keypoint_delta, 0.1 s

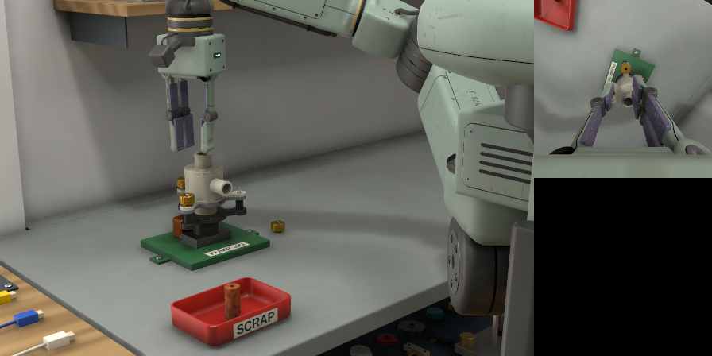R -108 260 1151, 0 100 0, -88 0 48, 29. Camera 444, 0 27 96, 100 1 0

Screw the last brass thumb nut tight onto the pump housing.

R528497525492500491506500511
